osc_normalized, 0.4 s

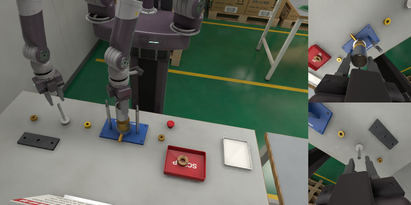R 402 -285 972, 0 0 -100, 77 -64 0, 34. L 396 -6 993, 0 0 -100, -76 -65 0, 49. Base. Camera 935 196 1596, -69 -10 -71, -18 98 5

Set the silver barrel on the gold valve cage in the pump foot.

[-0.001, 0.009, -0.019, 0.000, 0.000, 0.000, 0.27, -0.001, 0.005, -0.009, 0.000, 0.000, 0.000, 0.17, 0.000, 0.000, 0.000]
